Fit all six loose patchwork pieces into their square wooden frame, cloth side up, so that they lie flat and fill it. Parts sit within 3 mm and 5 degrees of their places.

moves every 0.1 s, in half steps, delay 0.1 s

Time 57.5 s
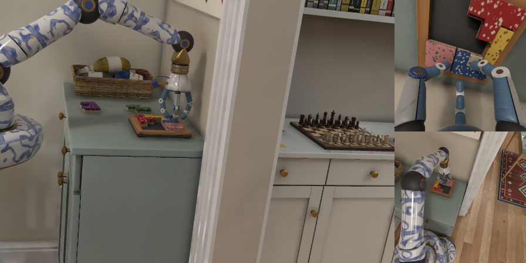C517 R496623693501600500495500600044t500470647i526515647m474515647e418541674

R455482520500484500500
R432492529499476502500
R412496538499470502500i501501500
R401498545499466502500
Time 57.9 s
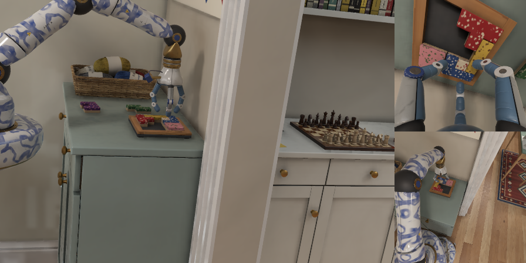C517 R484619698501600500481500598056t500464647i531518647m469518647e408530674

R395498545499464502500
R392500546497462501500
R392498546499462502500e440464502
R394498547499464502500
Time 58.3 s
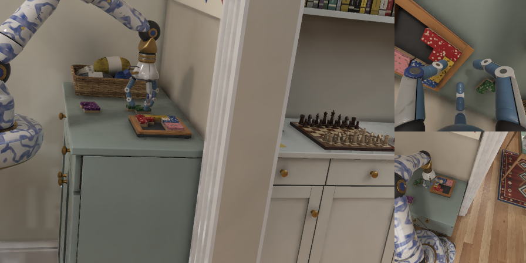C517 R464619707501600500458501591056t500464647i531518647m469518647e397523674

R394500547499462502500
R395500545499462502500
R400500543499466502500
R410502538499470502500
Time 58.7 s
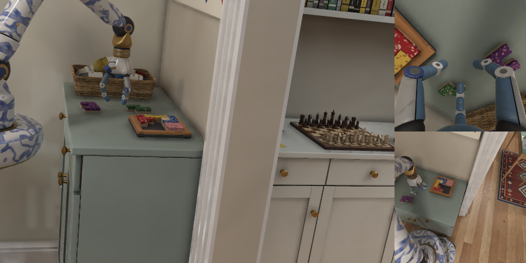C517 R441619718501600500435501576056t500464647i531518647m469518647e386516673

R426506533499474502500
R447510523499480502500
R465512515499488502500
R480512508501494503500
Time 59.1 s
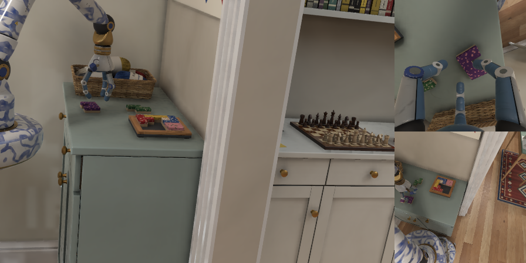C517 R424621725501600499421501561056t500464647i531518647m469518647e379515673

R492510504
R497506501500498500500
hold
R500500500
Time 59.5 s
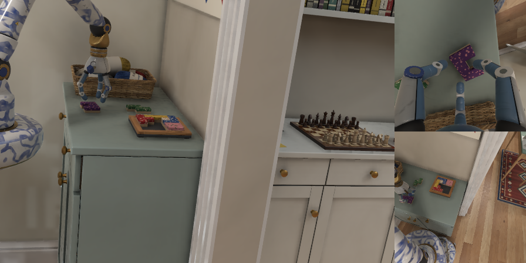C517 R423623726500600500419500559056t500464647i531518647m469518647e380515674

hold
hold
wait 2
R504510508500502500500
R507522517502502501500
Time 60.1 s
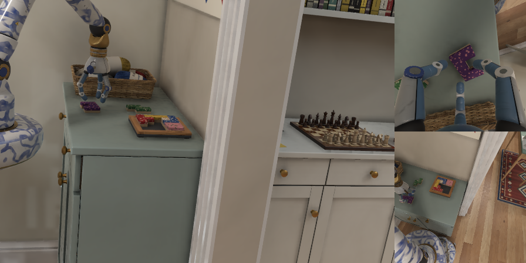C517 R423623727500600500419500559056t500464647i531518647m469518647e380515674

R505528515
R502526505t500503500i497499500m502498500
R499520497t500502499
R498514499t500504499i495497499m505497499
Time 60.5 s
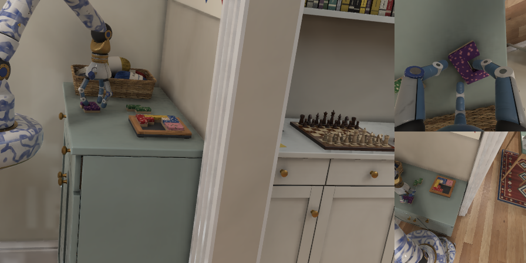C517 R424629729500600500420500560054t500465647i530518647m470517647e382518678

R500508500t500501500i500499500m501500500
Rt500503500i496497499m504498499
Rt500501500i499500500m501500500
Rt500502500i497498500m503498500
Rt500503499i496498499m504498499
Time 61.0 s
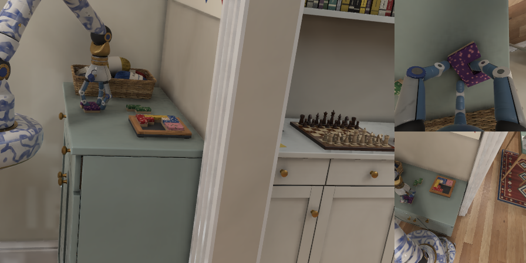C517 R424630729500600500420500560045t500469646i526515646m474515646e382518678

Rt500504500i497498500m503498500
Rt500503501i497498501m503498501
Rt500503501i501501501
Rt500501500i500500501m500500501
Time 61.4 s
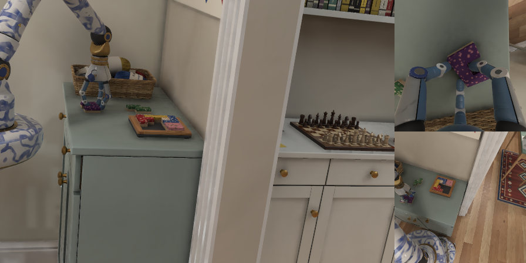C517 R424630729500600500420500560039t500472647i524514647m476513647e382518678

Rt500502499i496498498m503498498
Ri495497498
Rt500503499i494496498m505498498
Rm504499499
Ri495497499
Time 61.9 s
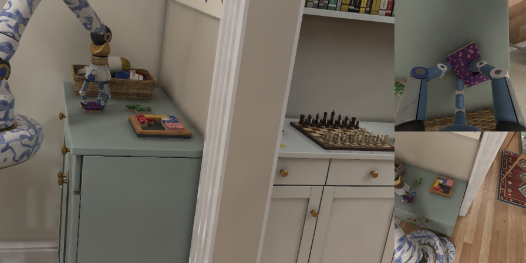C517 R424630729500600500420500560036t500474646i523513646m478511645e382518678

hold
Rm503500500
R500498500
R500492500
R500482500
R500468500
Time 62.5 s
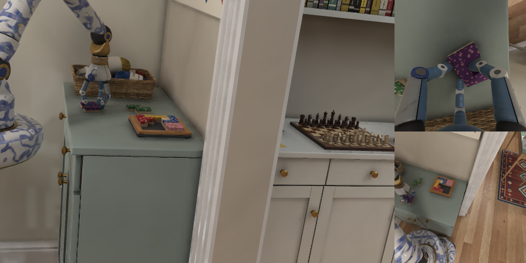C517 R424630729500600500420500560035t500474646i523513647m479511646e382518678

R501458496500502500500
R511454487500512500500
R526456475500522500500
R545468457500536500500
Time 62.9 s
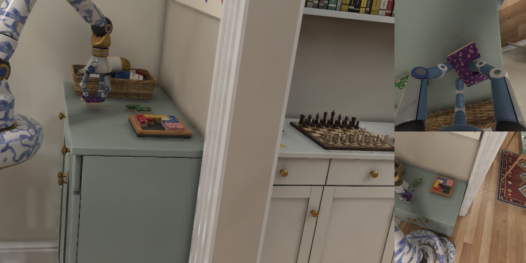C517 R424622728500600501422500563035t500474646i523513647m479511646e380515674

R562482439500550500500e505496485
R573494426500562500500i494497498
R579498422500568500500m504500499
R583498417500572500500
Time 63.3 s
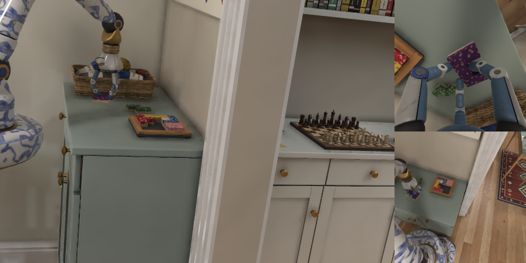C517 R436617715500600501448499586035t500474646i523513647m479511646e382514670

R583500417499572502500
R583500417499570502500t500503500m503499499
R585500418500570500500
R583500417500570500500
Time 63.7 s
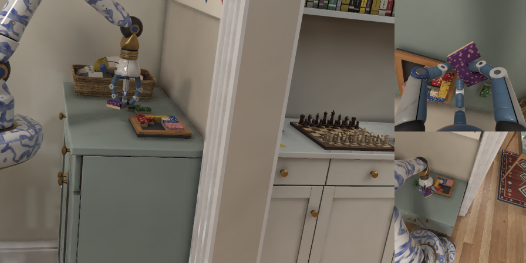C517 R454617697499600501500499600035t500474646i523513647m479511646e389515668

R580500420500570500500t500502499e542522507
R573502426500564500500m504500499
R565504436499554497500
R549506452499540497500
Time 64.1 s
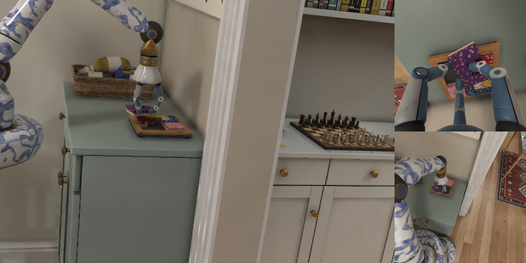C517 R471617680499600502549499587034t500475646i523514647m479510646e398520669

R534508465500530500500
R520510480500518500500
R510508489501508498500
R501506496
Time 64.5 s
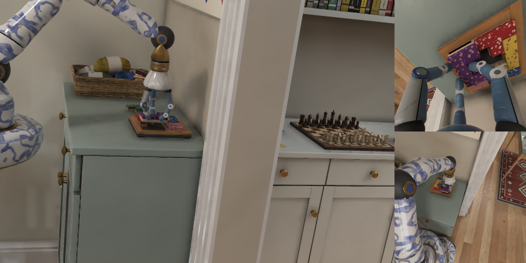C517 R480619672500600502569499573034t500475646i523514647m479510646e405524669

hold
hold
R502500501m504501499
hold
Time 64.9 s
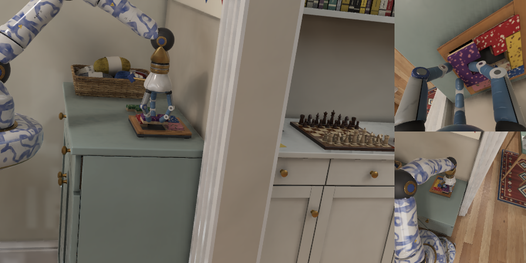C517 R480620671501600502569498572034t500475646i523514647m479510646e405524668

hold
hold
R498502499
R498504499501498498500
R500506500
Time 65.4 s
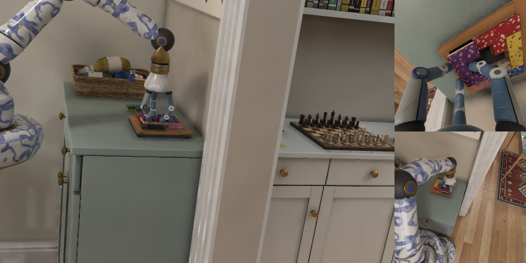C517 R480620671501600502569498572034t500475646i523514647m479511646e405524668

R500506500
R500508500
R500510500
R499510502
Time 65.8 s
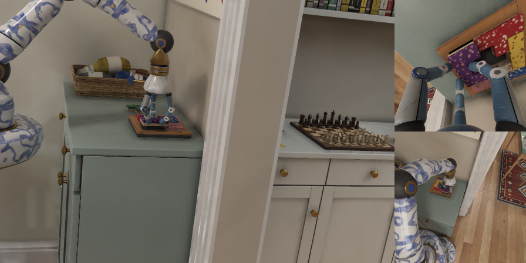C517 R480622671501600502569497573034t500475646i523514647m479511646e405525669

R501510503
R501512503
R500512500
R499512497
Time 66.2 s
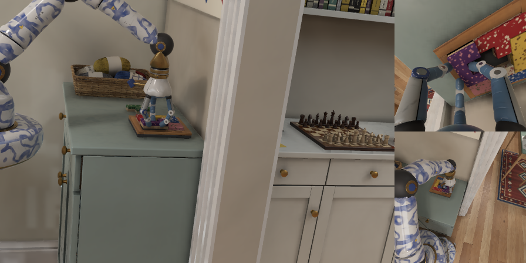C517 R480624672501600502569497573034t500475646i523514647m479511646e406526669

R499510496
hold
hold
hold
